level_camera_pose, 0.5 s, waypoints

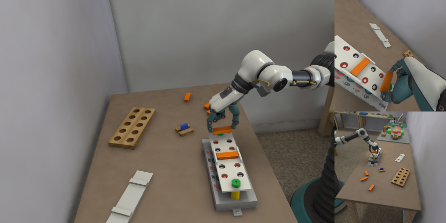R 126 540 702, 0 100 0, -99 0 -11, 39, tips 15 11 125, 15 85 125, 6 45 62, -10 43 56, -22 42 51. Base. Camera 667, -6 55 83, 99 10 0
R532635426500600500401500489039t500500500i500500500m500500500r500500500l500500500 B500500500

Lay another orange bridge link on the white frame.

R532638422500600500400500498024t501518498i501482498l501500500
